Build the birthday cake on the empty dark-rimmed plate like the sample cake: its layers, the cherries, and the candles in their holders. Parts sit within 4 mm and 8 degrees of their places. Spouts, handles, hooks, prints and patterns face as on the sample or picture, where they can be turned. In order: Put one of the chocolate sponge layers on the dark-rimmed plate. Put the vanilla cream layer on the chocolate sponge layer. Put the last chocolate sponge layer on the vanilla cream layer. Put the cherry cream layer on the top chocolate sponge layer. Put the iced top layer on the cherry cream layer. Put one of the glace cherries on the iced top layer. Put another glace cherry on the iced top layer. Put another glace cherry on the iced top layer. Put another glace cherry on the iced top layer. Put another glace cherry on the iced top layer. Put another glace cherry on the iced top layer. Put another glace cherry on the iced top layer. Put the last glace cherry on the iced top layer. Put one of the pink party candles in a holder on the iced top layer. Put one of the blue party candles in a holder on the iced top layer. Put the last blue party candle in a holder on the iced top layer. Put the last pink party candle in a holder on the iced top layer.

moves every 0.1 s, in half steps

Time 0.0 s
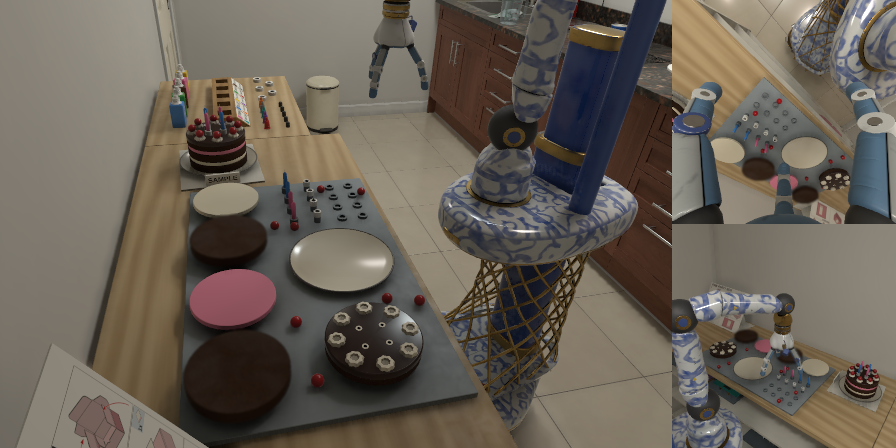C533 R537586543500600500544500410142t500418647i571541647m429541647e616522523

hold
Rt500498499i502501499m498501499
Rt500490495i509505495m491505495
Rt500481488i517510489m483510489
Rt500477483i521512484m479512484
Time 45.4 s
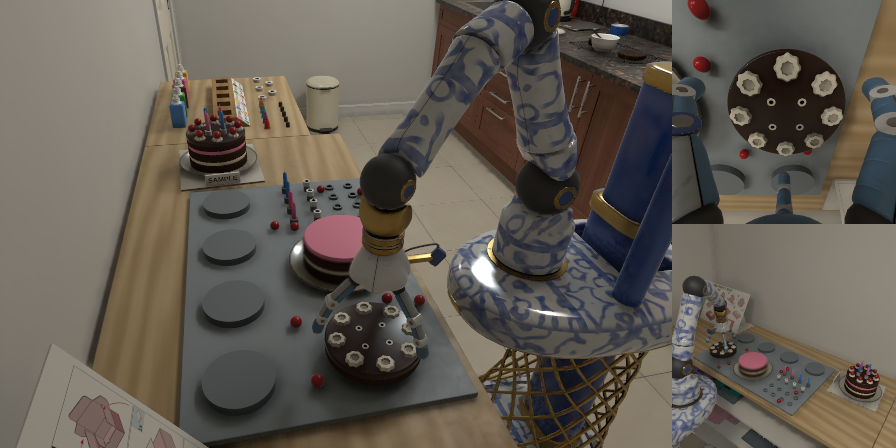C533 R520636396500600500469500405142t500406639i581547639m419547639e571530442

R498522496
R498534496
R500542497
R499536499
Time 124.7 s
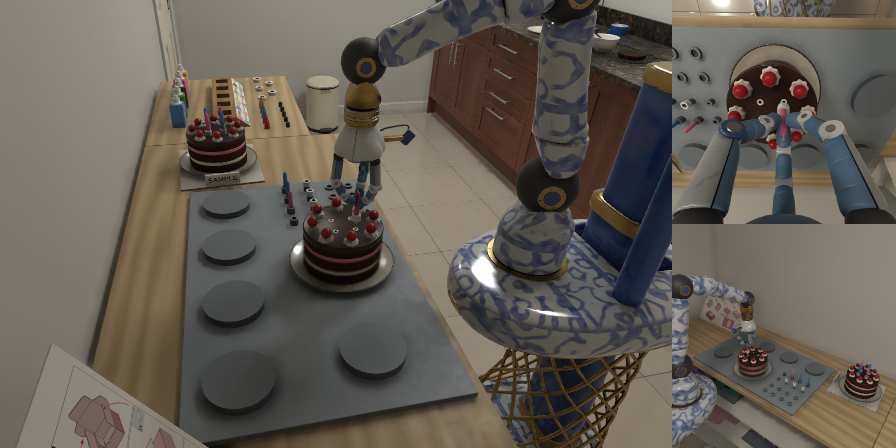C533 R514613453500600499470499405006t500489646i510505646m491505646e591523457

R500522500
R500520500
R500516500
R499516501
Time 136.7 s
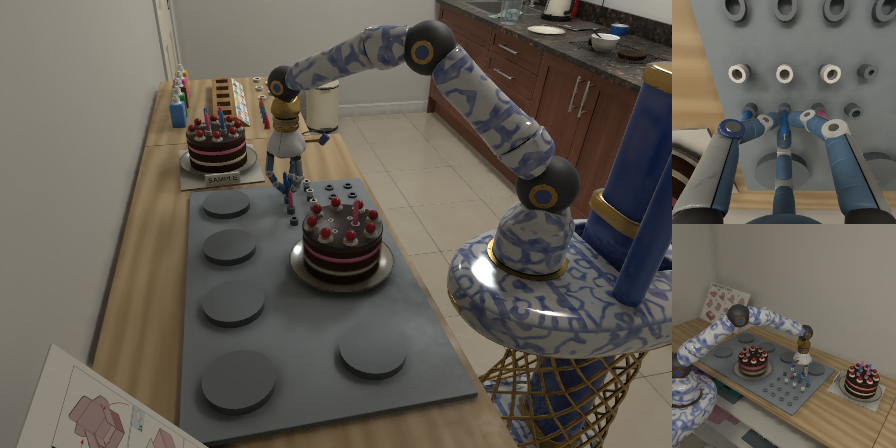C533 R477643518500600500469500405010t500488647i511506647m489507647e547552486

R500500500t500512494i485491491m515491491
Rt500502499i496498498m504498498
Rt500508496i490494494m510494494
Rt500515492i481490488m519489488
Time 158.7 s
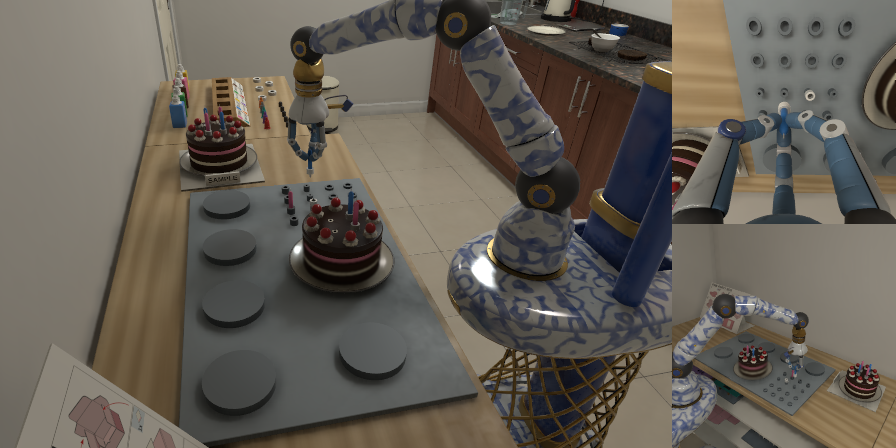C533 R490622518500600501469501405006t500489646i510505646m492505646e560540483

R520458403m506497497
R521464402i494497497
R520470400
R521472399500500497500
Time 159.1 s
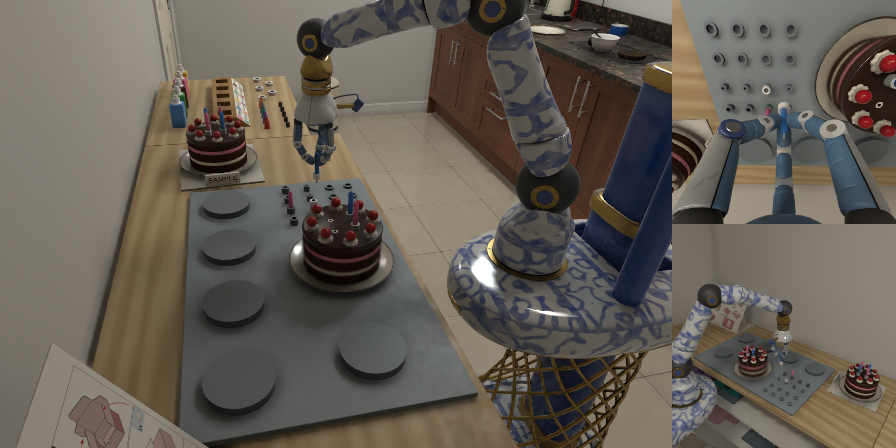C533 R495614496500600501469502405006t500489646i510505646m491505646e569531472

R521476399
R521478396
R521482399
R521486396
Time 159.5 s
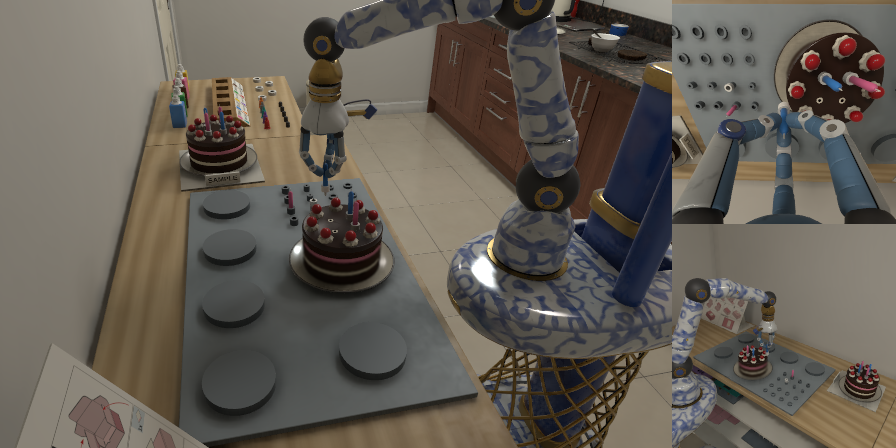C533 R500609473501600502469502405006t500489646i510505646m492505646e577526463

R521490399
R519496408
R515504423
R511510445500500500500
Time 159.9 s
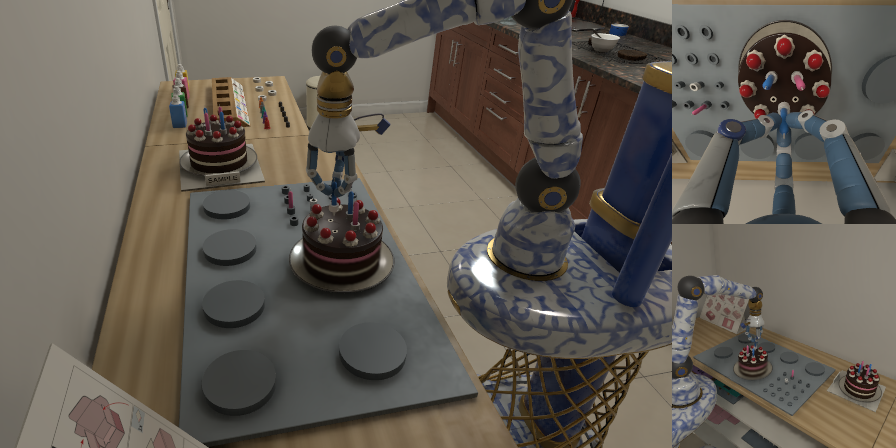C533 R504609454501600502469502405006t500489646i510505646m492505646e582525458

R506514467
R504512484
R501506496
hold
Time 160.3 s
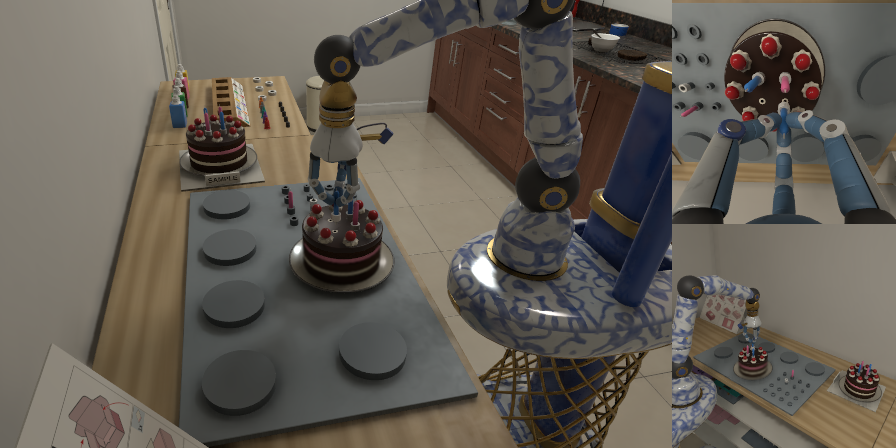C533 R504611451501600502469502405006t500489646i510505646m492505646e582525457

hold
hold
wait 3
R499508499497500503500
R499514499
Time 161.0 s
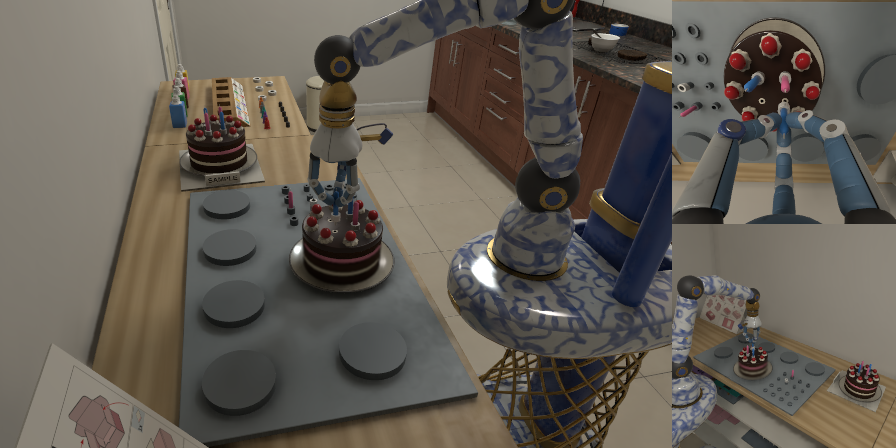C533 R504612451500600501469501405006t500489646i510505646m491505646e582525457

R500518500497500503500
R500520500t501503499
R500520500
R500518500
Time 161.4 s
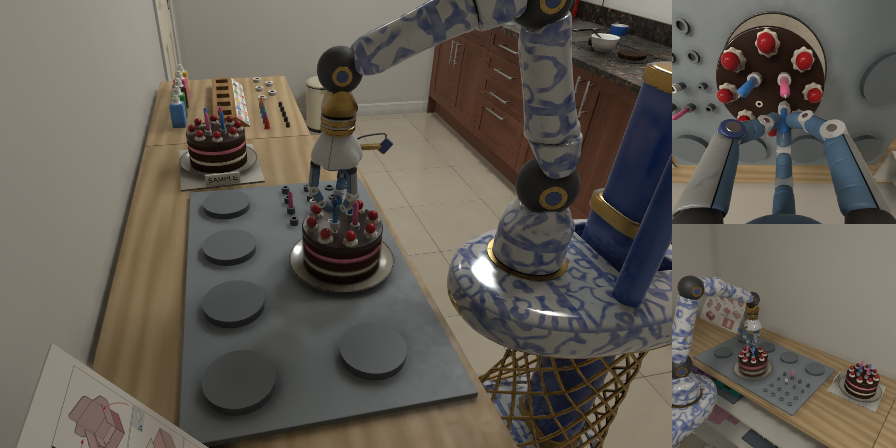C533 R504616451499600500469499405006t500488646i510505646m491505646e581525458

R500516500
R500514500
hold
hold
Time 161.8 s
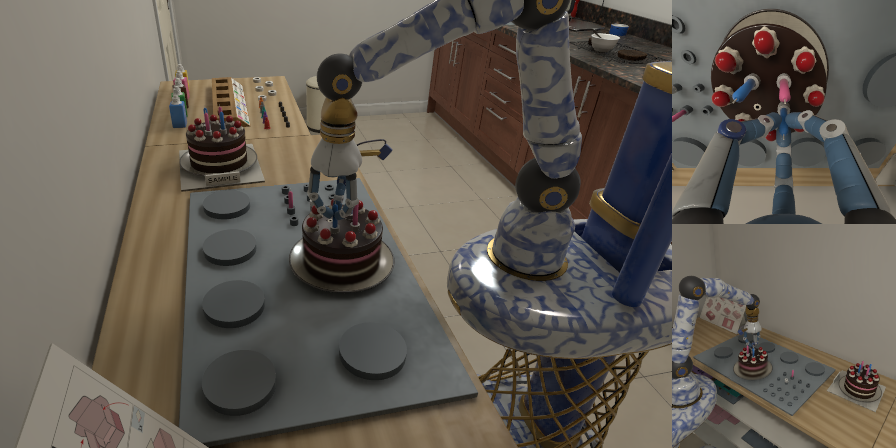C533 R504619451499600500469499405006t500488646i510505646m492505646e580525458

hold
R500500500
R500498500t501502499i496498498m504498498
R500498500i497499498m503499498
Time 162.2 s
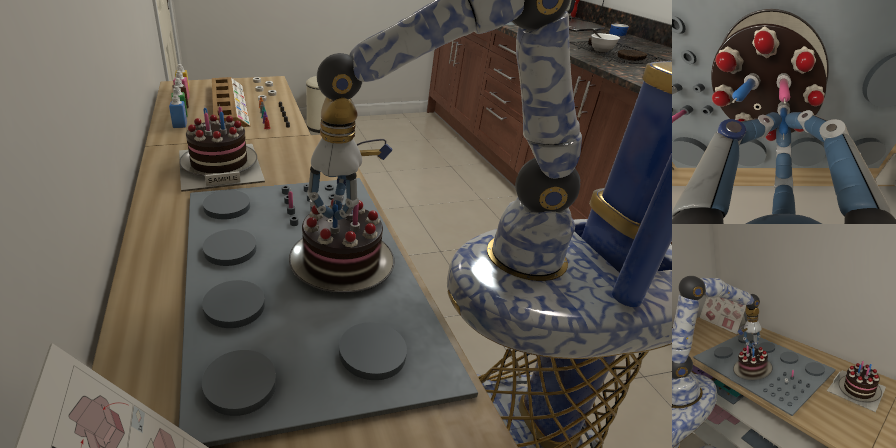C533 R504619451499600500469499405006t500488646i510505646m491505646e580525458

Rt500501499i498499499m502499499
Rt500501500i499500500m501500500
Rt500499500i499500500m500501500
Rt500499500i501500500m499501500
Rt500498500i501501500m498501500
Rt500497500i502501500m498501500
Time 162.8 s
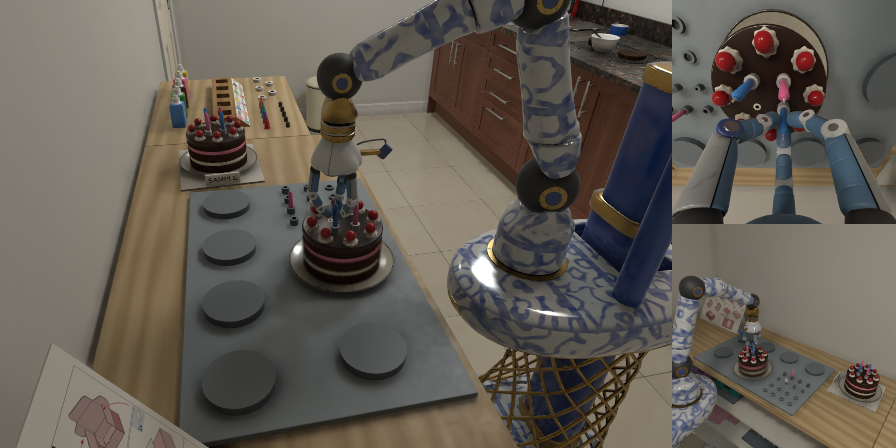C533 R504618451499600500469499405010t500486646i512506646m490506646e580525458

Rt500496500i503502500m497502500
Rt500498500m496502500
Rt500499500i502502500m496502500
Rt500499500
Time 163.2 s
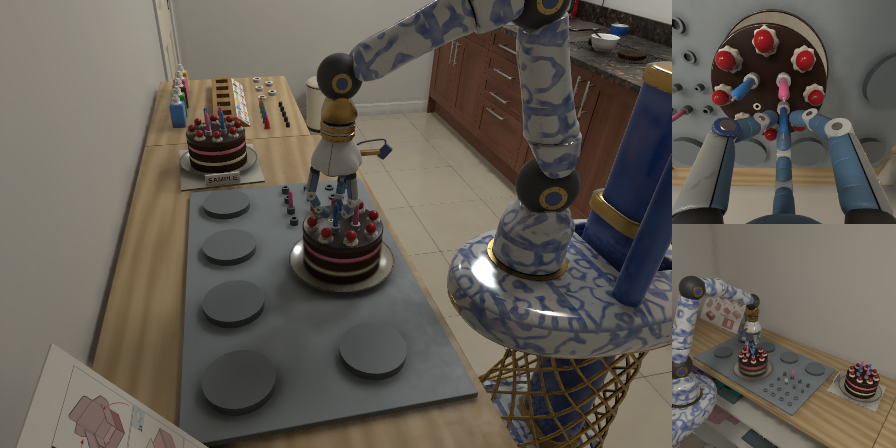C533 R504618451499600500469499405017t500483646i514508646m486508646e580525458

hold
hold
Ri501501500
hold
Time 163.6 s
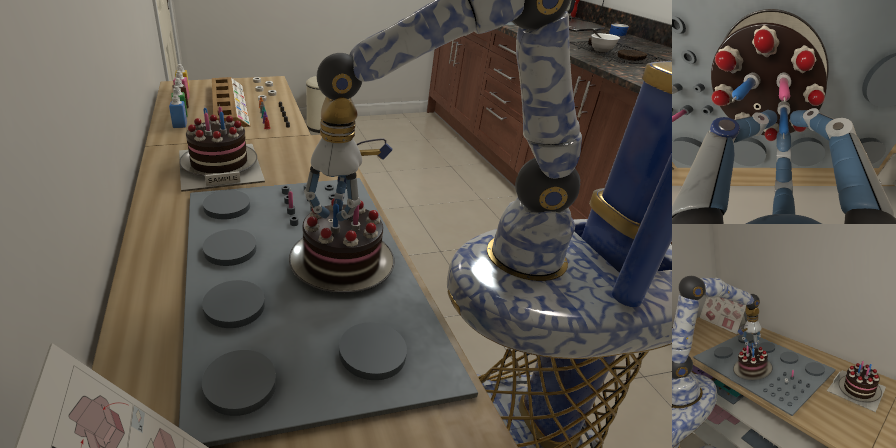C533 R504618451499600500469499405019t500482646i515509646m485509646e580525458

hold
hold
hold
hold
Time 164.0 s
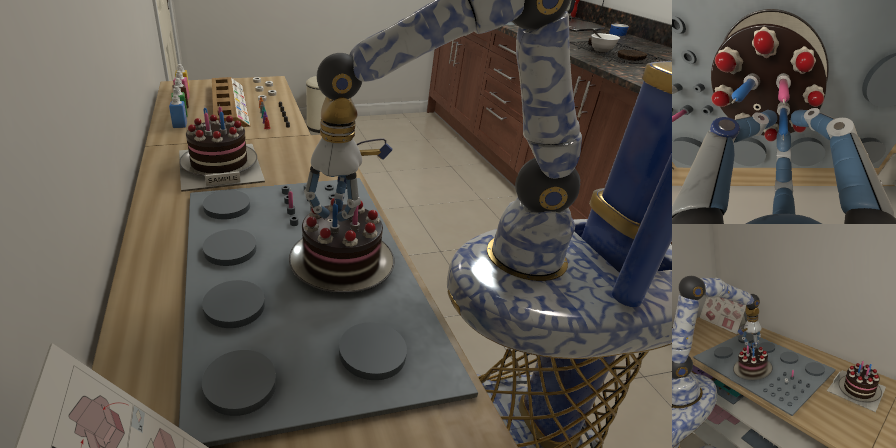C533 R504618451499600500469499405020t500482646i516509646m485509646e580525458

hold
hold
hold
hold
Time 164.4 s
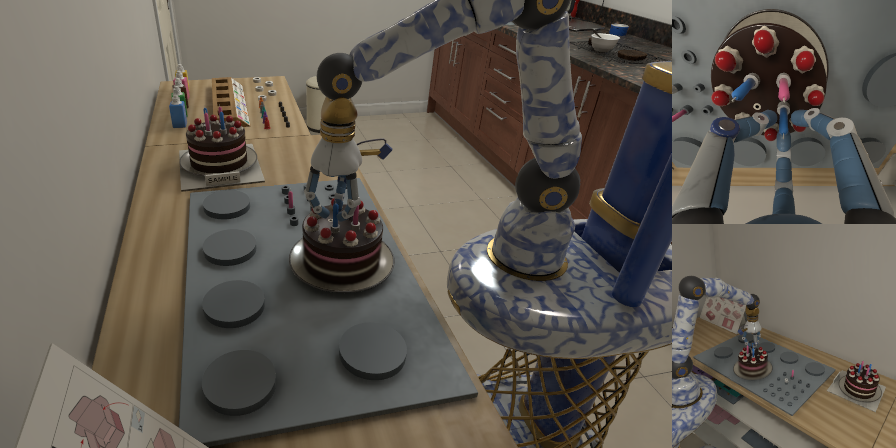C533 R504618451499600500469499405020t500482646i516509646m485509646e580525458

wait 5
Rt500501500
Rt500505500i497498500m504498500
hold
Rt500505500i497498500
Rt500505500i497498500m504498500
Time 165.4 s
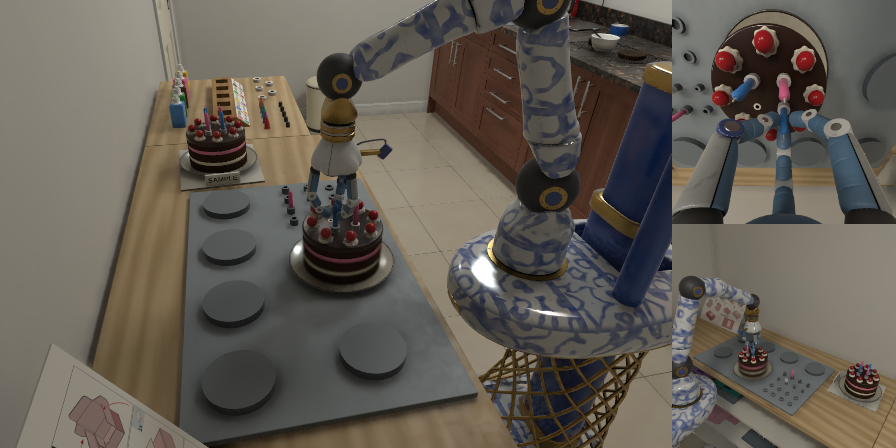C533 R504618451499600500469499405012t500487646i513508646m488507646e580525458

Rt500505500i497498500m504498500
Rt500501500i497498500m504498500
Rt500499500i501500500m504498500
Rt500504498i497498498m503498498
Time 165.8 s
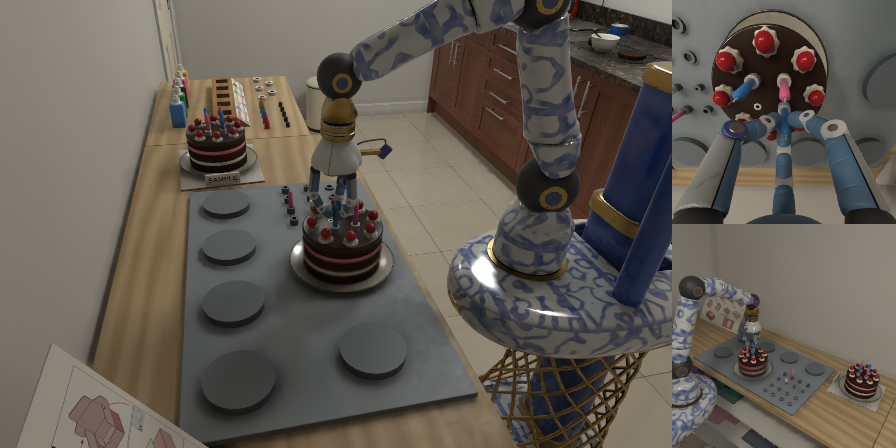C533 R504618451499600500469499405008t500489647i512507647m491505647e580525458

hold
Ri496498498
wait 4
Rt500502499i498498499m502499499
Rm501499499
Rt500501499i499499499
Rt500501500i499500500m501500500
Rt500499500i500501500m500501500
Ri501501500m499501500
